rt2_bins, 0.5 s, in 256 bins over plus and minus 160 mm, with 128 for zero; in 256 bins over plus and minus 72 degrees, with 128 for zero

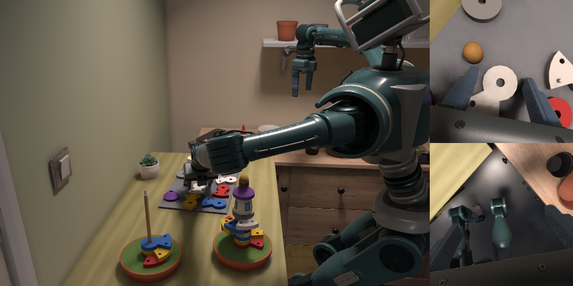R 361 -208 298, 0 0 -100, 0 -100 0, 110. L 531 213 27, 41 -41 -82, -70 -71 0, 59. Base. Camera -192 1098 649, 55 -74 -38, -81 -59 -1

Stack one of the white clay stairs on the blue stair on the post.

0 128 128 128 128 128 128 0 128 128 128 128 128 128 178 128 128 128
